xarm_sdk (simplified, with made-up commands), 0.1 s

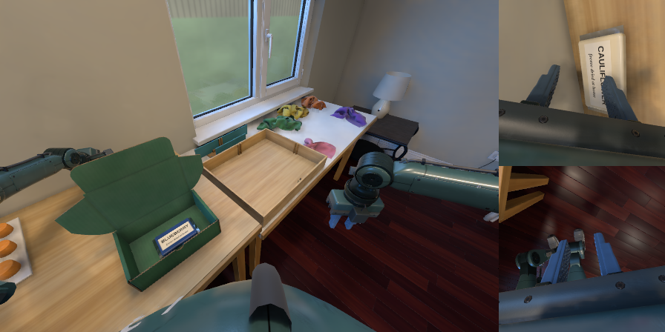R 400 -234 72, 0 -1 -100, 0 -100 1, 34. L 595 628 50, 62 21 -76, -71 -26 -65, 59. Base. Camera 112 5 527, 75 6 -66, 8 -100 0
right.set_servo_cartesian([400.2, -234.1, 72.1, 179.5, -0.1, 0.2])
right.set_gripper_position(262)
left.set_servo_cartesian([595.5, 628.0, 49.9, -139.3, -0.5, -70.2])
left.set_gripper_position(454)
base.move(0.0, 0.0, 0.0)

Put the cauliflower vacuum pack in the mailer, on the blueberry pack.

right.set_servo_cartesian([400.9, -233.3, 71.6, 179.5, 0.0, 0.2])
left.set_servo_cartesian([581.0, 622.8, 42.0, -140.0, -0.6, -70.3])
left.set_gripper_position(464)
base.move(0.1, 0.0, 0.0)
